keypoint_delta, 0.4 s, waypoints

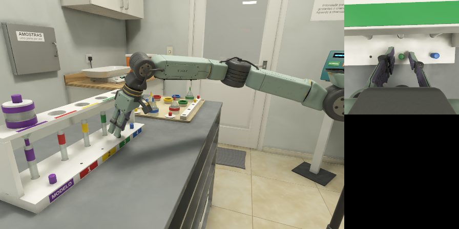R -187 279 668, -39 91 14, 36 1 93, 36. Base. Camera 343, 1 32 95, 100 -2 0

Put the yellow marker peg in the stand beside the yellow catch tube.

R555467521500500501501500500 B500500500
